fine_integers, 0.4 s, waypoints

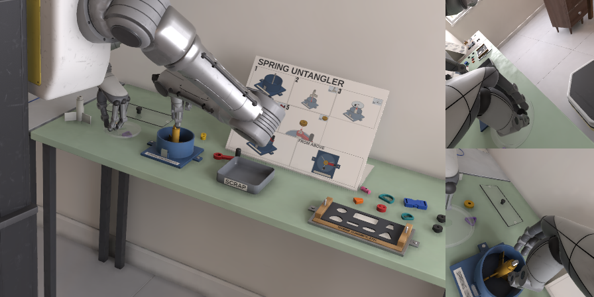R 550 25 108, 0 0 -100, 75 66 0, 40, tips 14 23 134, 25 79 135, 6 79 136, -11 43 71. L 418 163 77, 0 0 -100, -1 100 0, 7, tips 16 -37 134, 25 -59 135, 7 -61 135, -11 -46 60. Base. Camera -844 -1128 930, 73 51 -45, 61 -78 11
55013,2484,10808,12858,28614,16,4011,1397,2256,13409,2523,7894,13526,646,7881,13559,-1078,4331,7105,41823,16291,7676,97,-31370,32,701,1630,-3675,13388,2515,-5898,13475,683,-6093,13500,-1096,-4633,6008,0,0,0

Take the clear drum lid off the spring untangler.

55013,2484,10808,12698,28610,-12,4146,1389,2207,13410,2617,7899,13525,643,7842,13515,-1078,4354,7116,41609,16886,2676,-1827,-31325,41,0,1728,-5901,12520,2325,-4862,13061,562,-4985,12962,-1091,-4517,6118,8,20,11
